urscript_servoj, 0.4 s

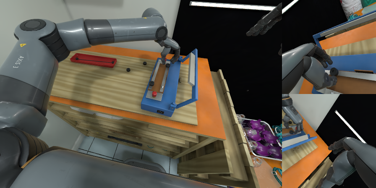R joints 46 92 -9 118 95 -85 28, 523 -303 320, 0 0 -100, 97 26 0, 96, tips 17 -13 122, 29 106 123, 6 107 125, -18 107 121. L joints 89 46 -77 92 95 -50 4, 630 -36 130, 0 0 -100, -50 87 0, 34, tips 17 -22 123, 26 -72 125, 6 -73 125, -13 -40 66. Torso joints 595. Base. Camera 123 14 481, 59 12 -80, 19 -98 0
servoj([0.8104, 1.6011, -0.1629, 2.0511, 1.6635, -1.4784, 0.4852]) # right
rq_move(0) # right
set_thumb([0.017, -0.013, 0.122]) # right
set_index([0.029, 0.106, 0.123]) # right
set_middle([0.006, 0.107, 0.125]) # right
set_ring([-0.018, 0.107, 0.121]) # right
servoj([1.5546, 0.8100, -1.3435, 1.6032, 1.6614, -0.8746, 0.0692]) # left
rq_move(164) # left
set_thumb([0.017, -0.022, 0.123]) # left
set_index([0.026, -0.072, 0.125]) # left
set_middle([0.006, -0.073, 0.125]) # left
set_ring([-0.013, -0.040, 0.066]) # left
set_torso([0.595])
set_base([0.000, 0.000, 0.0000])

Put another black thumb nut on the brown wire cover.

set_index([0.029, 0.106, 0.124]) # right
servoj([1.5601, 1.0556, -1.3949, 1.7813, 1.5553, -0.8583, 0.3285]) # left
rq_move(165) # left
set_ring([-0.013, -0.040, 0.067]) # left
set_base([0.000, 0.000, 0.0004])
